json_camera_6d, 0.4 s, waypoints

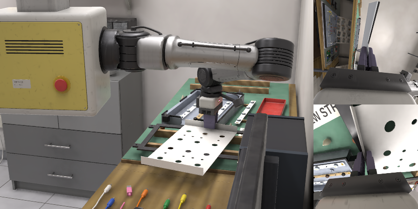R 183 66 1475, 2 95 31, -43 29 -85, 9. L -503 -86 1865, 99 -8 12, -4 -95 -31, 2. Base. Camera 586, -2 -95 -31
{"right": {"position": [0.183, 0.066, 1.475], "rotation": [0.902, 0.121, -0.414, -0.431, 0.289, -0.855], "gripper": 0.009}, "left": {"position": [-0.503, -0.086, 1.865], "rotation": [-0.136, -0.303, 0.943, -0.039, -0.950, -0.310], "gripper": 0.002}, "base": [0.000, 0.000, 0.000]}

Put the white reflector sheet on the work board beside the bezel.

{"right": {"position": [0.183, 0.063, 1.473], "rotation": [0.902, 0.122, -0.414, -0.431, 0.289, -0.855], "gripper": 0.016}, "left": {"position": [-0.503, -0.087, 1.864], "rotation": [-0.136, -0.292, 0.947, -0.058, -0.952, -0.302], "gripper": 0.000}, "base": [0.000, 0.000, 0.000]}
